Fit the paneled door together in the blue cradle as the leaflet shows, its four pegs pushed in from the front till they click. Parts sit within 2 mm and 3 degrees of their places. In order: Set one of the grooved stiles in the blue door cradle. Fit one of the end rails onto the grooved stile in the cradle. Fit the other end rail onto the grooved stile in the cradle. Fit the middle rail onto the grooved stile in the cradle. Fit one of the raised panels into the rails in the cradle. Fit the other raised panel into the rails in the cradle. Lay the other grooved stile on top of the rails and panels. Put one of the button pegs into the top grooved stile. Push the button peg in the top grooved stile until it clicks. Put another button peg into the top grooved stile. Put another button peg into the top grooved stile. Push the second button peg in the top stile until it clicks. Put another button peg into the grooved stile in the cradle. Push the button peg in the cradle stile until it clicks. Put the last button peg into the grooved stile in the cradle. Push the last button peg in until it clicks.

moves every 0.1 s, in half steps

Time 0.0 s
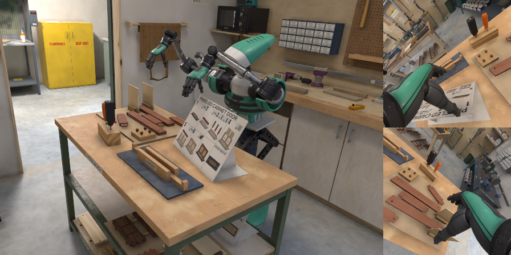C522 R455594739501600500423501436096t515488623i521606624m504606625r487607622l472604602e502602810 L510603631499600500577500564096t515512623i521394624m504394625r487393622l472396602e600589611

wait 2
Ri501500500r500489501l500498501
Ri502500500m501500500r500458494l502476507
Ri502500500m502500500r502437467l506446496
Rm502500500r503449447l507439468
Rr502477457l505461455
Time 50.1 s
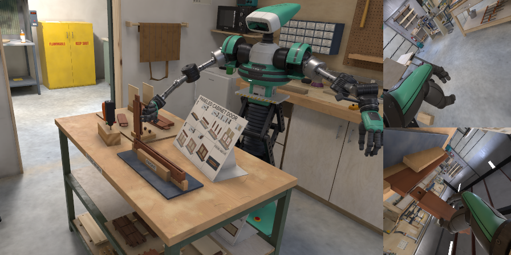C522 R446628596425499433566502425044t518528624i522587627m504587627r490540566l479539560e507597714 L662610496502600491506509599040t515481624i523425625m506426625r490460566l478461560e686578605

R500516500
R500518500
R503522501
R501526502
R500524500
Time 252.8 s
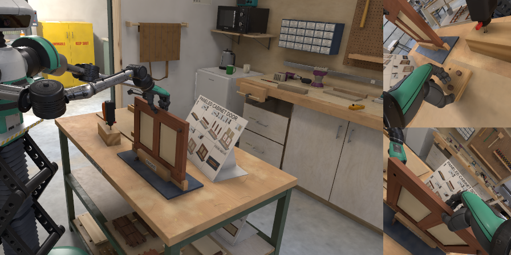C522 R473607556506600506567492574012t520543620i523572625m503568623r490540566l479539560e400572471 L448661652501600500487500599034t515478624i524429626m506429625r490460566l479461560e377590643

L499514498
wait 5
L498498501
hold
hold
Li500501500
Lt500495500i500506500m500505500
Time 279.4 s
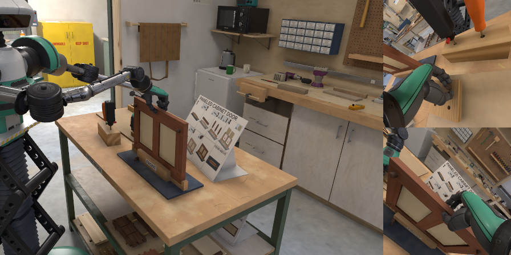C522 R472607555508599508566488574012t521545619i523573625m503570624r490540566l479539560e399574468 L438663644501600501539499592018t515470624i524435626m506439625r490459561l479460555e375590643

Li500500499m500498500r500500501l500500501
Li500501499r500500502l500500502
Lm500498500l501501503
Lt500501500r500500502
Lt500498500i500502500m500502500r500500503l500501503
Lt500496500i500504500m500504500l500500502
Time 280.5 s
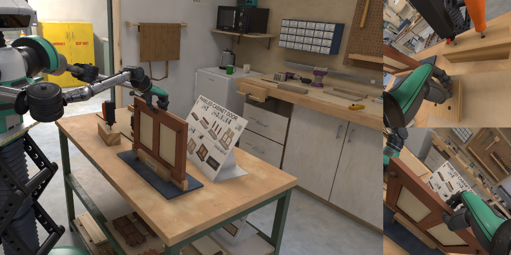C522 R472607555508599508566488574012t521545619i523573625m503570624r490540566l479539560e399574468 L438663644501600501539499592010t515468624i524442626m507443626r490459566l479461560e375590644

Lt501494498i499501499m500501499r500500499l500500499
Lt501488497i499502499m500502498r500500497l501500497
Li499504499
Li499505498m499505498r500500497l501500497
Lt500492498i499506498r500500497l501500497
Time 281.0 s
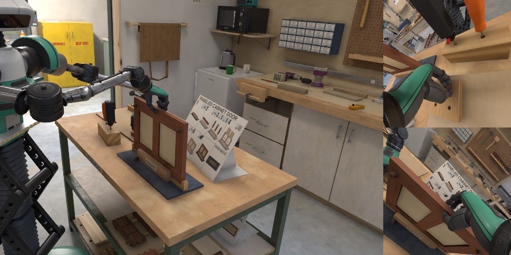C522 R472607555508599508566488574012t521545619i523573625m503570624r490540566l479539560e399574468 L438663644501600501539499592008t515464624i523440625m506443625r490460562l479461556e375590644

hold
Lr500500497l500500498
Ll500500498
L500496500r500499497l500500498
L500488500
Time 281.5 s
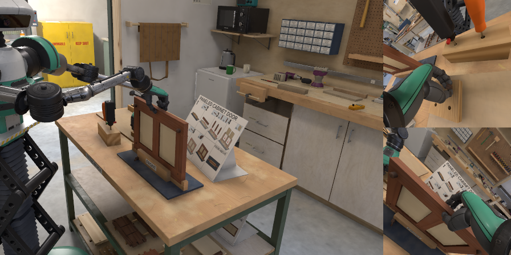C522 R472607555508599508566488574012t521545619i523573625m503570624r490540566l479539560e399574468 L438662644501600501539499592008t515465624i524441625m506443625r490459558l479461553e375590644

R500500500500500500500 L500476500m500503498r500499498l500499499
L501464497502500499500
L502452493506502500500e489470516
L504440486512506498500m500503499r499499499l500499499
R497500499500498500500 L507430477518510496500
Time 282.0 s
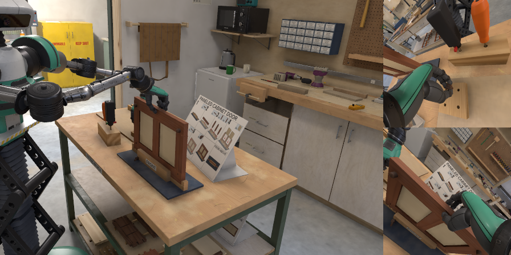C522 R472607555509599508566488574012t521545619i523573625m503570624r490540566l479539560e399574468 L438652643502600506541494591008t514465624i524441625m506443624r490458557l479460552e372584647

L501428466524512496500
L494426458530514494500
R500500500502500499500 L483432451531514492500
L470442443533512491500
R497500499 L458456432532510489500
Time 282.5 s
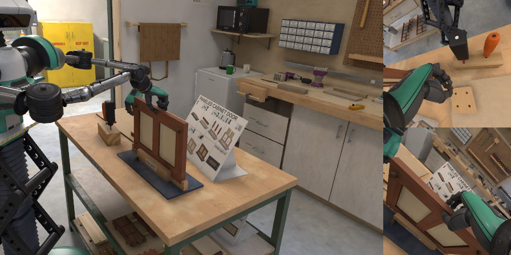C522 R472607555509599509565487575012t521545619i523573625m503570624r490540566l479539560e399574468 L434632630512593535550464579008t514465624i524441625m506443625r490458556l478459551e366574652

L453470423529508486500
R499500498500498500500 L455492416526504483500
L460512412523502480500
R500500500 L473532414517498475500
L488546420513496470500
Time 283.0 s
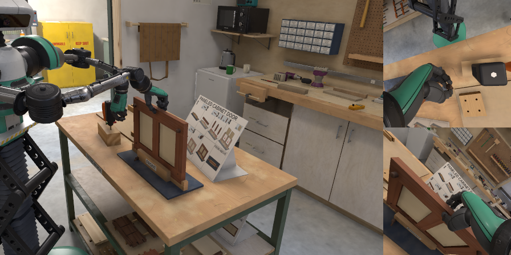C522 R471607555509599509565487575012t521545619i523573625m503569624r490540566l479539560e399574467 L426633611527580553543441568008t514465624i524441625m506443625r490458556l478459551e364573653

L499556429508496468500
L507556439503496465500
L511552452500496464500
L512548460500496464500
L512542466502498463500
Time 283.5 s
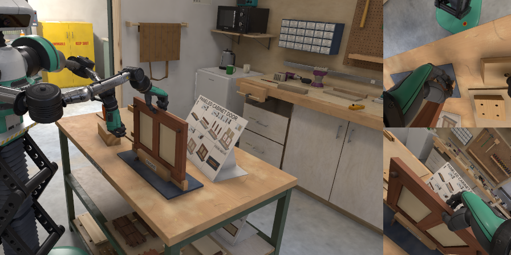C522 R471607555509599509565487575012t521545619i523573625m503570624r490540566l479539560e399574467 L428646595548566558519428566008t514464624i524441625m506443625r490458556l478459551e367584650

L509538471502500463500
L509532476502500461500
L507528477502500461500
L506526479502500463500
L504524482502500463500
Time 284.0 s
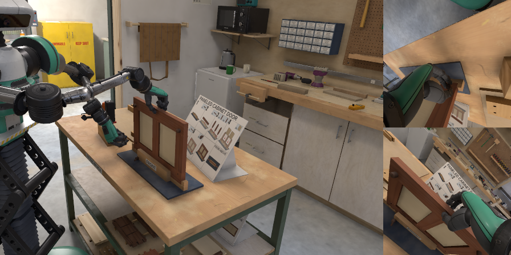C522 R471607555509599509565487575012t521545619i523573625m503570624r490540566l479539560e399574467 L431655588568543560490425565008t514464624i524441625m506443625r490458556l478459551e366592647

L503522484504502463500e494530487
L501518485504502463500
L501516485504500463500
L501514485504500463500
L504514486505500465500
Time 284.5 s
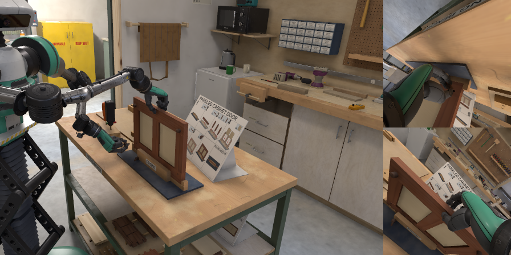C522 R471607555509599509565487575012t521545619i523573625m503570624r490540566l479539560e399574467 L432658584578516561465430562008t514464624i524441625m506443625r490458556l478459551e363602643

L505512490504500469500
L512508498504500475500
L516506505502502482500
L520502510501502489500
L517500513
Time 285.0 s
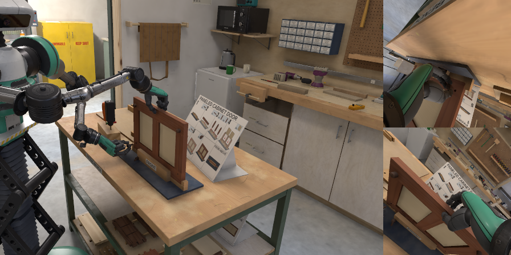C522 R471607555509599509565487575012t521545619i523573625m503570624r490540566l479539560e399574467 L436660584579501561454435561008t514464624i524441625m506443625r490458556l478459551e362607640

L511500509501500497500
hold
hold
Lm500502499r500499499l500499500
L500498500
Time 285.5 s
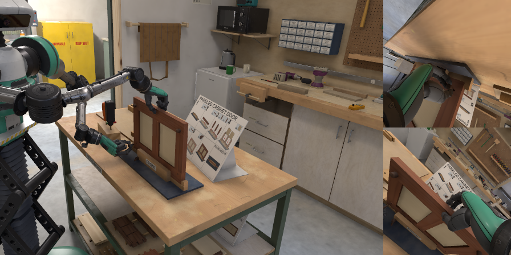C522 R471607555509599509565487575012t521545619i523573625m503570624r490540566l479539560e399574467 L437660585579500561453436560008t514464624i524441625m506443625r490458556l478459551e362607640

L503496503499502503500
L506496504
L508496504499502503500
L508496504499504503500
L506496504
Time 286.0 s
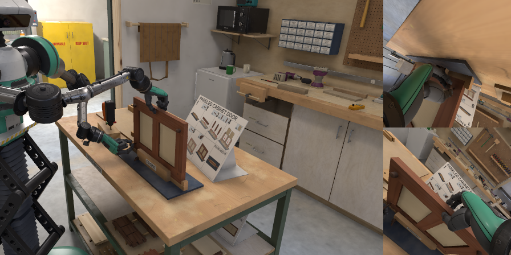C522 R471607555509599509565487575012t521545619i523573625m503570624r490540566l479539560e399574467 L439659586581502559456435562008t514464624i524441625m506443625r490457556l478458551e363604641

L504498505
L503500503
L503500503
L503500503
L503500503
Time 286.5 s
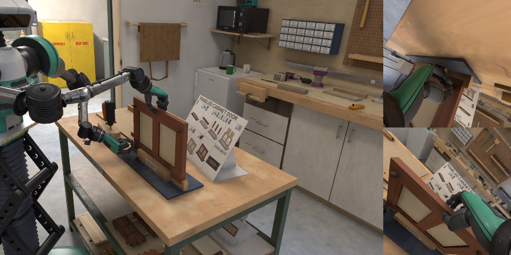C522 R471607555509599509565487575012t521545619i523573625m503570624r490540566l479539560e399574467 L440659587581502559456435562008t514464624i524441625m506443625r490457556l478458551e363604642

L503500503
L503498503
L505498503
L505500503
L505500503t500493498m500502500
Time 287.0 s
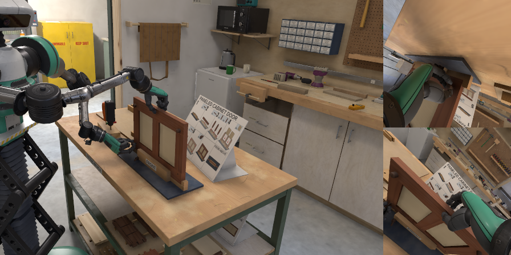C522 R471607555509599509565487575012t521545619i523573625m503570624r490540566l479539560e399574467 L441659587581502559456435562008t514464624i524441625m506443625r490457556l478458551e363603642

L505498503t500494498i499505499m500501500
L506498504t501493498m500502500
Li499506498m500503499
R500498500 L500500500t502492498
hold
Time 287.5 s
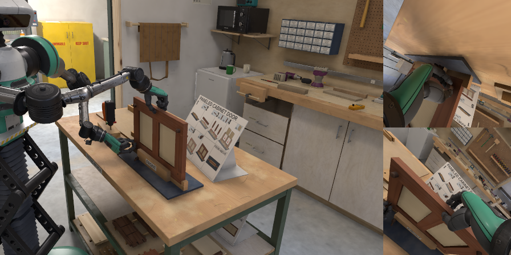C522 R471607554509599509565487575012t521545619i523573625m503569624r490540566l479539560e399574467 L441659588581502559456435562007t514464624i524441625m506442625r490457556l478458551e363603642

Lt502492497
hold
hold
hold
Lt501493498i499504498
L501498502t501495499i499504499m500501499
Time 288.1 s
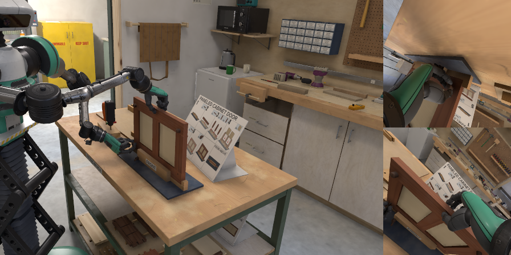C522 R471607555509599509565487575012t521545619i523573625m503569624r490540566l479539560e399574467 L441659588581502559456435562008t514464624i524441625m506443625r490457556l478458551e363603642

Lr500500501
L503500503
Lt502494498m500502499
L503498503t502493498i499505498m500503499
Lt502492497
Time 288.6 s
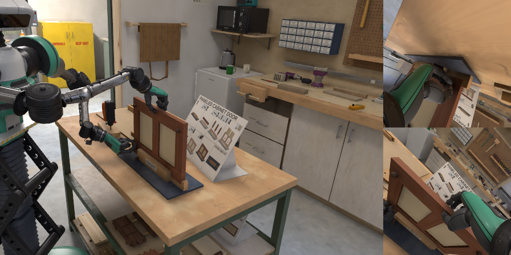C522 R471607554509599509565487575012t521545619i523573625m503569624r490540566l479539560e399574467 L441659588581502559456435562008t514464624i524441625m506442625r490457557l478458551e363603642

Lt502492498i499506498r500500499
hold
Lt501493498i499505498
Lt501497499i500502499m500501500
L501500502t500500499i500499500m500499500r500500501
Lt500501500
L500500500t500502500i500498500m500498500
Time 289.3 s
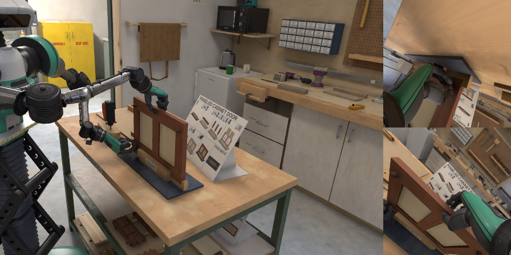C522 R471607554509599509565487575012t521545619i523573625m503569624r490540566l479539560e399574467 L441659588581502559456435562010t514465623i524440625m506442625r490457557l478458551e363603642

L492498494t500502500i500498500m500497500
L483498487498500501500t500504500i500496500m500496500
L480502479496500506500t501506500i500494500m500492500r500502503l501502502
L487508475490500514500t501506501r500502504l500501503
L499512477486500520500r500503504l501502505
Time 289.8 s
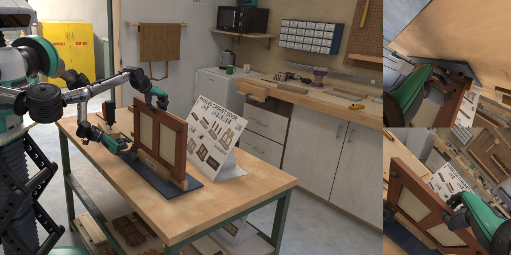C522 R471607555509599509565487575012t521545619i523573625m503569624r490540566l479539560e399574467 L438660584580508559459436565023t515472624i524434625m506434625r490459559l478460553e363604641

L509512482484500520500r500501506l500501503
L514508491486500515500t500501500l500500502
L515502501l500500502
L514500510499500503500
L514500510r500500501
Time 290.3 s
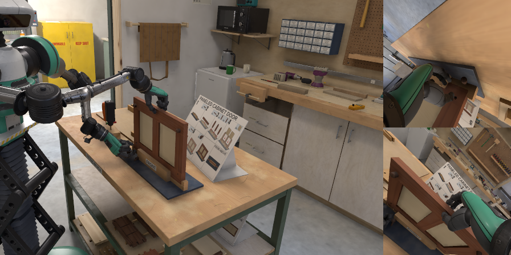C522 R471607555509599509565487575012t521545619i523573625m503569624r490540566l479539560e399574467 L441662583579522557466438570026t515474624i524433625m506433625r490460565l478460558e364603642

L512500511l500500502
L512498511
Ll501500501
L503498503
hold
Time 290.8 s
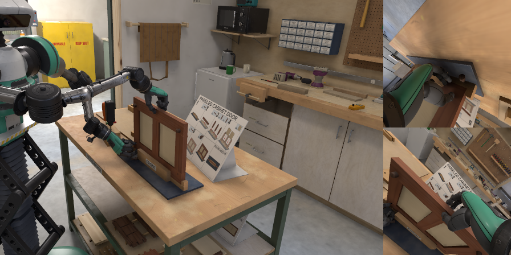C522 R471607555509599509565487575012t521545619i523573625m503569624r490540566l479539560e399574467 L443662584579522557466438571026t515474624i524433625m506433625r490460566l479460559e365602642

Lm501499500
Lm501499501
hold
hold
hold
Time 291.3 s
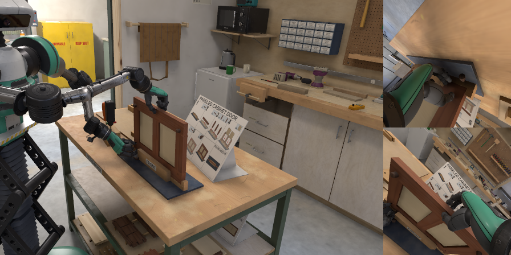C522 R471607554509599509565487575012t521544619i523573625m503569624r490540566l479539560e399574467 L444662585579522557466438571026t515474624i524433625m507432625r490460566l479460559e365602642

hold
L492500494m499499500
L482498489
L471496489496498501500
L467492490492496501500
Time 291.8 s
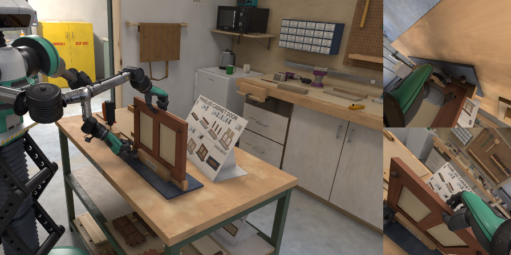C522 R471607555509599509565487575012t521545619i523573625m503569624r490540566l479539560e399574467 L440662583579523557466438571027t515474624i524433625m506432626r490460566l479460559e364602642

L468490498485494499500m500501500
L471486508477492499500
L475482515470490500500
L479480518468488498500
L479482518466488501500
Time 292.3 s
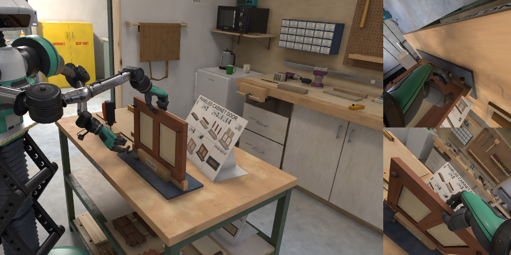C522 R471607555509599509565487575012t521545619i523573625m503569624r490540566l479539560e399574467 L433659585574535557460455580026t515474624i524433625m506432626r490460566l479460559e360595648

L478480516466490501500
L476484510465494501500
L477488506465496501500
L475494500465498503500
L474498492466500505500
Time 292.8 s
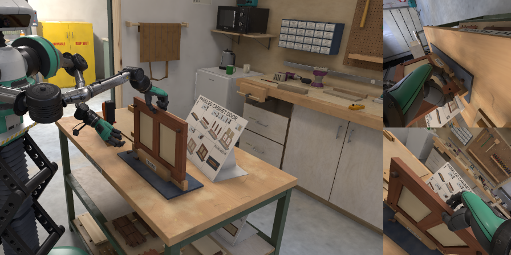C522 R471607555509599509565487575012t521544619i523573625m503569624r490540566l479539560e399574467 L427656587571552548456480587026t515474624i524433625m506432626r490460566l479460559e356581654

L478504486468500506500
L484506484473502507500
L490508491480504505500
L496510495488502502500
hold
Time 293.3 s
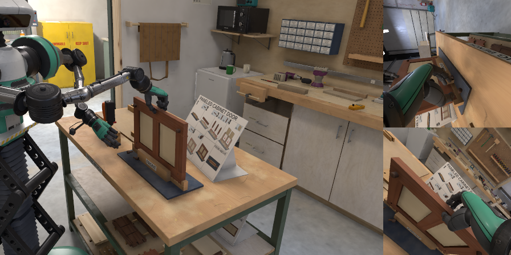C522 R471607555509599509565487575012t521544619i523573625m503569624r490540566l479539560e399574467 L423658583568566532458500591026t515474624i524433625m506432626r490460566l479460559e355576655

hold
L500500500
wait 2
Lt500504501i499494502m500503498
Lt500516502i497482502m499516486
Lt500529501i495472501m499522469
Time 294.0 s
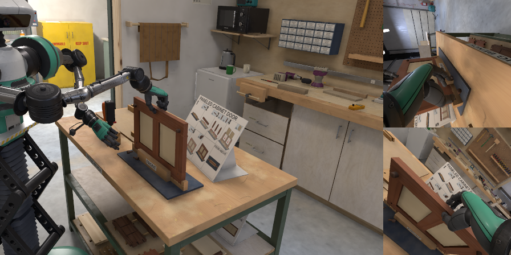C522 R471607555509599509565487575012t521544619i523573625m503569624r490540566l479539560e399574467 L423658583568566532458500591036t515483626i522420627m505444617r490460566l479460559e355577655

Lt501532498i493470497m500519459
Lt501523497i494480496m501508466
Lt500512497i496490497m501502483
Lm501501494
Lm500500497
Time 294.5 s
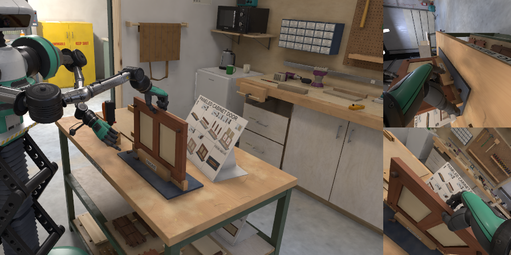C522 R471607555509599509565487575012t521544619i523573625m503569624r490540566l479539560e399574467 L423658583568566532458500591071t515512623i515394624m506457577r490460566l479460559e355577655

Lt500493501i500503501m500499497
L502502499t500487502i500508502m500499498
L504504501t500484501i500511501
L507504502t500487500i500513500
L508504504t500490500i500512500
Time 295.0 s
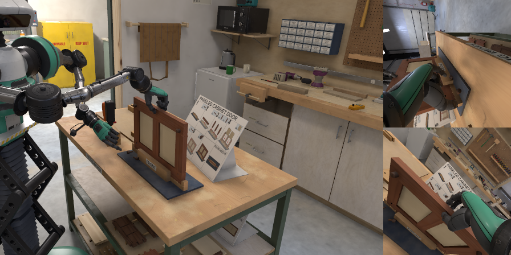C522 R471607555509599509565487575012t521544619i523573625m503569624r490540566l479539560e399574467 L424659583568566532458500591046t515494624i515409625m506456574r490460566l479460559e355578655

L506506504t500489500i500513500
L506508504t500486500i500513500
L508508504i500512500
L508506504t500497500i500504500
L507506502t501486497i501515497m500500498r500499498l500500499
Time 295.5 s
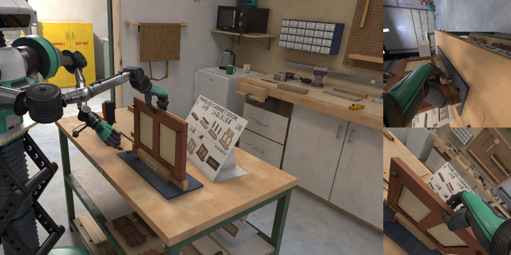C522 R471607555509599509565487575012t521544619i523573625m503569624r490540566l479539560e399574467 L426661585568566532458500591025t515481624i515424625m506456574r490460566l479460559e355579655

L507506502t500499500i500503500m500500499r500499500l500501500
L508506504t501492499i501509499
L508506504t499505501i499496501m500500501r500500501
L508506504i499497501
L505506503
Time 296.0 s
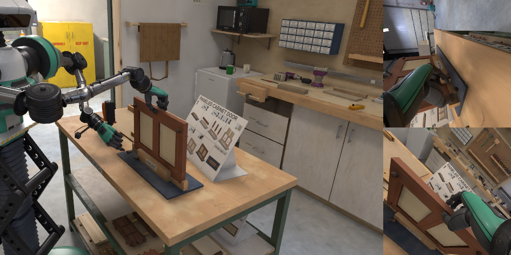C522 R471607555509599509565487575012t521544619i523573625m503569624r490540566l479539560e399574467 L428663586568566532458500591020t515478624i515428625m506456574r490459566l479461559e355580654

L505508503
L507508502
L508506504
L505502503
hold
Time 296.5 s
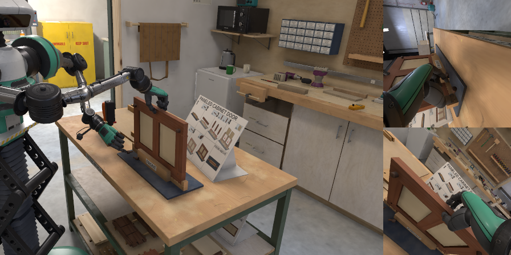C522 R471607555509599509565487575012t521544619i523573625m503569624r490540566l479539560e399574467 L430665586568566532458500591022t515479624i515427626m506456574r490460566l479461559e355582654

L500500500
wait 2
Lt500497500i500504500
L503502501t501495499i501506499
L505506503t501483497i502517496m500500498r500500498l500499498
L508508504t500497500i500504499m500500501r500501500l500499500
L508508504t501490497i501511497m500500498r500500498l500500499
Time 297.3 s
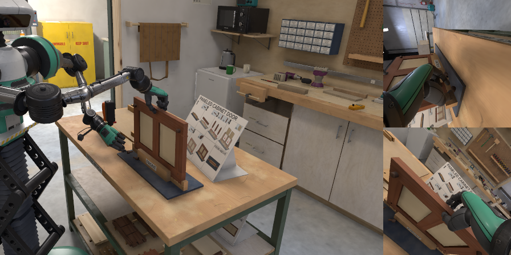C522 R471607555509599509565487575012t521544619i523573625m503569624r490540566l479539560e399574467 L431666587568566532458500591004t516468623i516440623m506456573r490460565l479461558e355583654

L507506502t499507502i498492502m500500501r500500501l500500501
L505506503i499493502
L506508504t499508502
L508508504
L508506504
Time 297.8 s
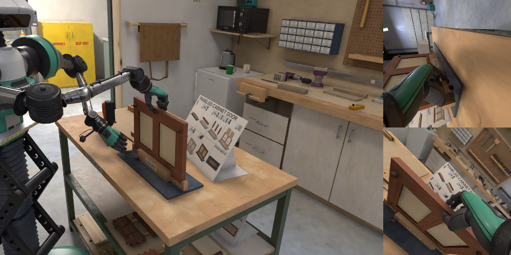C522 R471607555509599509565487575012t521544619i523573625m503569624r490540566l479539560e399574467 L433668588568566532458500591015t515474624i515432626m506456574r490460566l478461559e356584653

L507506502
L505506503
L505504503
L503502503
hold
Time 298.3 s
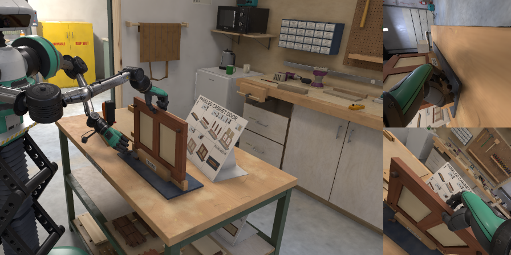C522 R471607555509599509565487575012t521544619i523573625m503569624r490540566l479539560e399574467 L434670589568566532458500591015t515475624i515432626m506456574r490460566l478461559e356586653

L500500500
hold
hold
Lt500494500i500505500
hold
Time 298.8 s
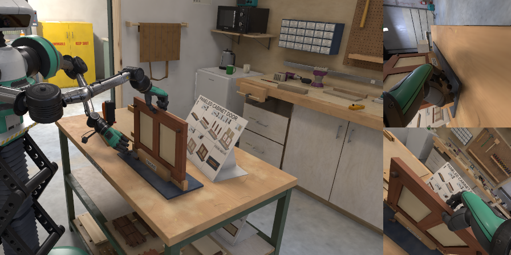C522 R471607555509599509565487575012t521544619i523573625m503569624r490540566l479539560e399574467 L434670589568566532458500591014t515474624i515433626m506456574r490460566l478461559e356586653

Lt500494500i500506500
Lt500496500i500506500
Lt500496500i500506500
Lt500496500i501507500
Lt501498499i501504498
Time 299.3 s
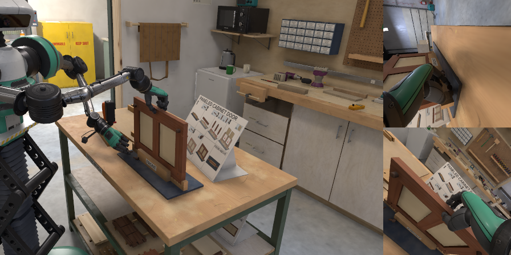C522 R471607555509599509565487575012t521544619i523573625m503569624r490540566l479539560e399574467 L434670588568566532458500591004t515467625i515440627m506456574r490460566l478461559e356586653

Lt501493498i501509497m500500498r500500499l501500499
Lt501488496i502512495m500500497r500500497l501500497
Lt501492498i501506498m500500497
Lt501494498i501505498m500500497r500500497
Lm500500497r500500497l500500498
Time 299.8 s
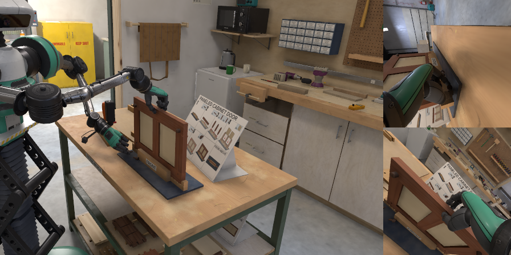C522 R471607555509599509565487575012t521544619i523573625m503569624r490540566l479539560e399574467 L434670589568566532458500591004t515467624i516441625m506456571r490460563l479461556e356586653

Lm500500497l500500498
Lm500500497r500499498l500499498
hold
hold
L499492498m500500499r499499499
L497482497
